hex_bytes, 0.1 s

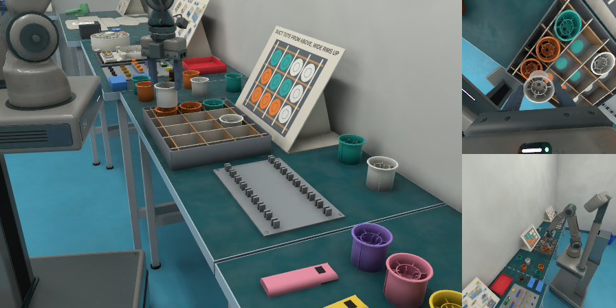R -174 338 1153, 0 100 1, 91 1 -40, 62. Base. Camera 1236, 0 43 90, 100 1 0

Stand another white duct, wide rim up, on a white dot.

7348D68038008008008A7800800800
